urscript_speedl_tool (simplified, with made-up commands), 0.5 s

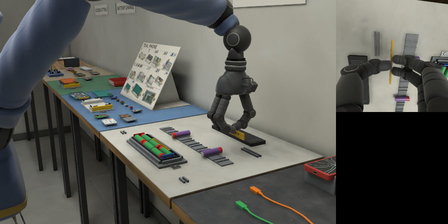R 175 334 1026, -5 100 -4, -89 -6 -45, 0, tips 0 -12 158, 15 9 160, -15 10 160. Base. Camera 402, -1 25 97, 100 3 0

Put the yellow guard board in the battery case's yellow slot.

speedl(in_tool([-0.145, 0.181, 0.011, 0.00, 0.00, 0.00]), a=5)
rq_move(255)
set_thumb([0.000, 0.000, 0.000])
set_index([0.000, 0.000, 0.000])
set_middle([0.000, 0.000, 0.000])
set_base([0.000, 0.000, 0.000])
